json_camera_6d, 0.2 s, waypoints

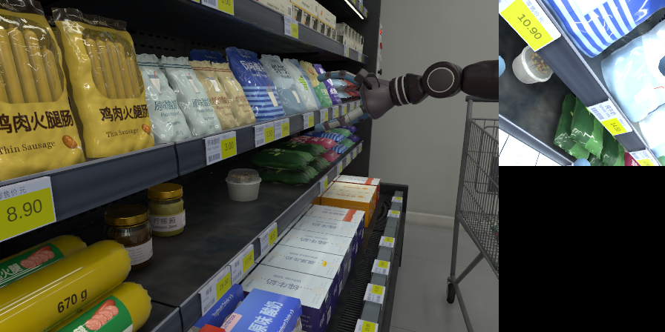R 188 -133 899, -78 14 61, 40 -63 66, 132, tips 0 -74 147, 64 37 147, -64 37 147. Camera 319, 1 -98 -21
{"arm": {"position": [0.188, -0.133, 0.899], "rotation": [-0.476, -0.762, -0.439, 0.400, -0.632, 0.664], "gripper": 0.132, "thumb": [0.000, -0.074, 0.147], "index": [0.064, 0.037, 0.147], "middle": [-0.064, 0.037, 0.147]}}

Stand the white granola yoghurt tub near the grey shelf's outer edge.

{"arm": {"position": [0.188, -0.106, 0.905], "rotation": [-0.476, -0.762, -0.439, 0.399, -0.632, 0.664], "gripper": 0.133, "thumb": [0.000, -0.074, 0.147], "index": [0.064, 0.037, 0.146], "middle": [-0.064, 0.037, 0.146]}}
